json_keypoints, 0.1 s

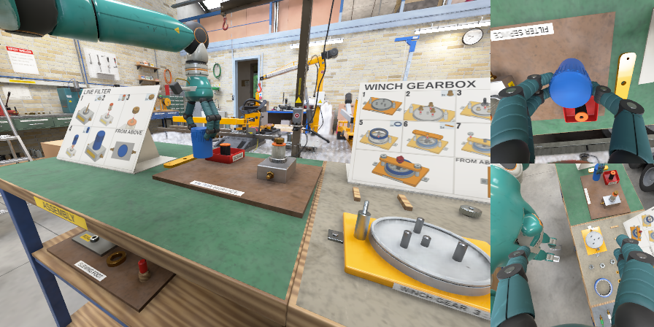R 366 -108 467, -10 62 -78, 99 17 1, 126, tips 0 -75 146, 12 74 147, -12 74 147. L 463 549 126, 1 0 -100, -16 99 0, 48, tips 0 32 145, 12 -34 146, -12 -33 146. Base. Head 46 17. Camera 172 67 205, 66 69 -30, 72 -70 0
{"right": {"points": [378.2, -182.5, 560.4, 294.3, -120.6, 466.3, 438.4, -96.3, 467.1], "thumb": [0.0, -74.9, 145.6], "index": [11.5, 73.6, 146.7], "middle": [-11.5, 73.6, 146.7]}, "left": {"points": [462.0, 548.9, 246.2, 457.8, 582.8, 126.2, 468.6, 515.3, 126.2], "thumb": [0.0, 31.9, 144.6], "index": [11.5, -34.0, 146.5], "middle": [-11.5, -33.2, 146.2]}, "base": [0.0, 0.0, 0.000], "head": [0.801, 0.304]}

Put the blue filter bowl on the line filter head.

{"right": {"points": [378.2, -182.8, 560.4, 294.3, -120.9, 466.4, 438.3, -96.7, 467.2]}, "left": {"points": [472.7, 534.0, 290.1, 466.4, 559.6, 170.1, 480.5, 508.0, 170.2], "thumb": [0.0, -0.6, 132.2], "index": [11.5, -5.1, 138.5], "middle": [-11.5, -5.3, 138.2]}, "base": [-0.1, -0.2, 0.000], "head": [0.799, 0.303]}
